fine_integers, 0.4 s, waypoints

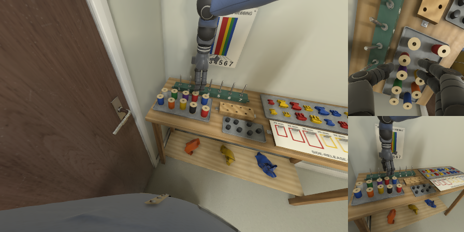R 736 54 135, 0 0 -100, -96 -29 0, 54, tips 0 -39 176, 15 37 178, -15 38 178. Base. Camera 132 19 541, 63 18 -76, 28 -96 0
73558,5402,13475,-25178,18776,58,5408,0,-3894,17636,1517,3714,17798,-1517,3815,17835,0,0,0

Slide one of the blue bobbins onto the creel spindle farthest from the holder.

68058,19616,11817,-26632,16631,166,5407,0,-3952,17611,1517,3645,17779,-1517,3857,17832,-3,4,4
